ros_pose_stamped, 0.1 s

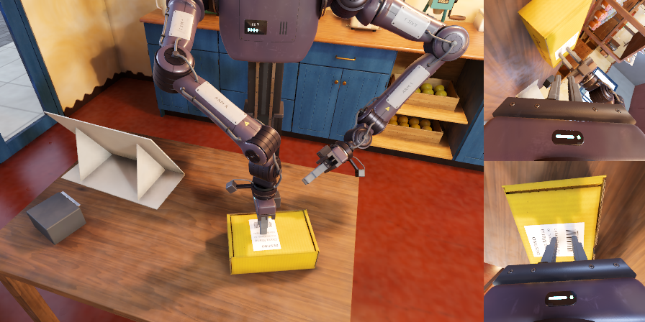R 481 20 92, 10 2 -100, -98 -19 -10, 28. L 358 148 170, 58 -73 -36, 63 12 77, 14. Base. Camera 1109 9 844, -77 -6 -63, -8 100 1
right_pose: {position: {x: 0.4807, y: 0.0199, z: 0.0917}, orientation: {x: -0.771, y: 0.635, z: -0.032, w: 0.038}}
right_gripper: {position: 0.0280}
left_pose: {position: {x: 0.3581, y: 0.1478, z: 0.1704}, orientation: {x: 0.662, y: 0.490, z: 0.019, w: 0.567}}
left_gripper: {position: 0.0142}
base: {forward: 0.0000, left: 0.0000, turn_left: 0.000}

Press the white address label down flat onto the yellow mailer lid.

right_pose: {position: {x: 0.4796, y: 0.0195, z: 0.0839}, orientation: {x: -0.771, y: 0.635, z: -0.032, w: 0.040}}
right_gripper: {position: 0.0282}
left_pose: {position: {x: 0.3589, y: 0.1478, z: 0.1696}, orientation: {x: 0.662, y: 0.491, z: 0.019, w: 0.566}}
base: {forward: 0.0000, left: 0.0001, turn_left: 0.000}
